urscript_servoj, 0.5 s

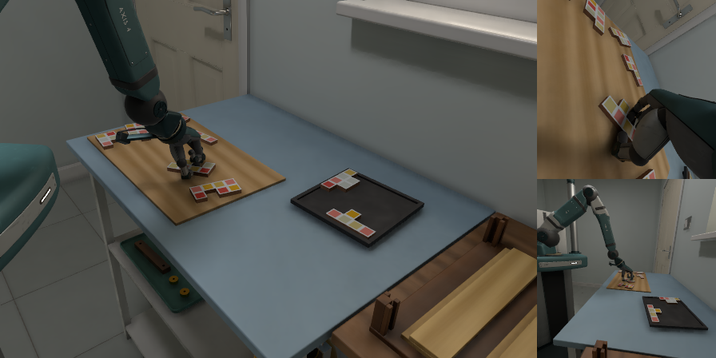R joints -60 38 125 -23 -23, 309 431 6, 24 -5 -97, 21 98 0, 12, tips 18 28 106, 18 66 107, 6 44 64. Torso joints 594. Base. Camera 505 -426 518, -3 86 -52, 100 5 2
servoj([-1.0458, 0.6695, 2.1814, -0.3983, -0.3995])
rq_move(223)
set_thumb([0.018, 0.028, 0.106])
set_index([0.018, 0.066, 0.107])
set_middle([0.006, 0.044, 0.064])
set_torso([0.594])
set_base([0.000, 0.000, 0.0000])

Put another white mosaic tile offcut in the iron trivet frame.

servoj([-1.0445, 0.6709, 2.1817, -0.4008, -0.3992])
rq_move(236)
set_thumb([0.018, 0.031, 0.106])
set_middle([0.006, 0.043, 0.074])
